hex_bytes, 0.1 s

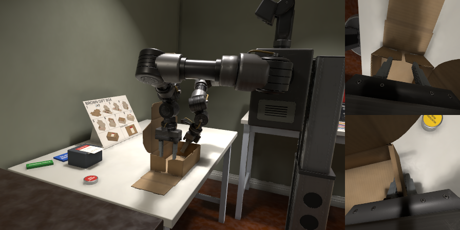R 79 436 1253, -38 90 19, 41 -2 91, 17. L -6 386 1027, 0 100 0, -92 0 40, 53. Base. Camera 476, 1 19 98, 100 -4 0

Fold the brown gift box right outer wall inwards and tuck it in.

8017F17F9813806805DA97FB8027D880080080081E800800800
